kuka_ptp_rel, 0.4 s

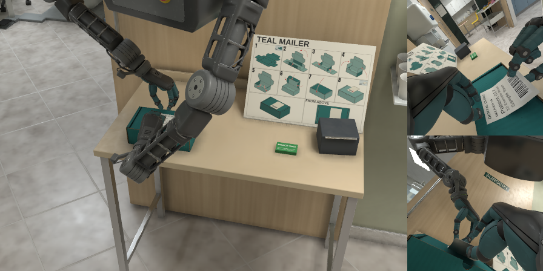R joints -39 4 -65 49 26 98 -37, -40 43 905, 84 33 -42, 43 7 90, 12, tips 15 28 124, 15 66 126, 6 43 74, -10 40 66. L joints 1 61 -94 128 145 31 -132, 59 81 899, 3 -10 -99, -37 92 -11, 14, tips 15 -32 124, 21 -61 125, 4 -61 126, -13 -62 121. Torso joints 557. Base. Camera -1040 -827 1807, 67 46 -59, 56 -83 -1

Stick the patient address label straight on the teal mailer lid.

R: PTP_REL {A1 0.20, A2 0.15, A3 0.16, A4 0.81, A5 0.05, A6 -0.80, A7 -0.06}
R: GRIP(10.1)
R: SET_thumb({thumb_x -0.3, thumb_y 1.5, thumb_z -0.4})
R: SET_index({index_x 0.1, index_y -1.5, index_z -0.5})
L: PTP_REL {A1 0.51, A2 -0.76, A3 -0.78, A4 0.25, A5 1.71, A6 1.66, A7 -1.41}
L: GRIP(29.9)
L: SET_thumb({thumb_x -0.1, thumb_y 5.3, thumb_z 0.0})
L: SET_index({index_x 0.0, index_y -6.2, index_z -0.1})
L: SET_middle({middle_x 0.0, middle_y -6.1, middle_z 0.0})
L: SET_ring({ring_x 0.0, ring_y -5.6, ring_z 0.0})
